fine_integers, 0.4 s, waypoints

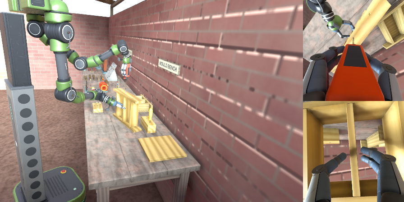R 580 -160 156, 86 -10 -50, 12 99 0, 34, tips 0 -26 145, 12 26 146, -12 25 146. L 606 -164 438, 0 0 -100, 93 37 0, 35, tips 0 26 144, 12 -26 146, -12 -26 146. Base. Camera -316 -1448 745, 66 69 -31, 74 -67 8
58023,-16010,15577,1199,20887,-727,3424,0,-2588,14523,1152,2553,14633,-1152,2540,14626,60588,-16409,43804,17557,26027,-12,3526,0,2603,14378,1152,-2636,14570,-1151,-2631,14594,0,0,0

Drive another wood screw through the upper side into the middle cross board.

58892,-16141,15047,1195,20896,-743,3404,0,-2642,14510,1152,2526,14630,-1151,2509,14596,60587,-16367,43476,17554,26028,-16,2049,0,-631,12858,1151,34,13653,-1152,42,13658,-1,0,0
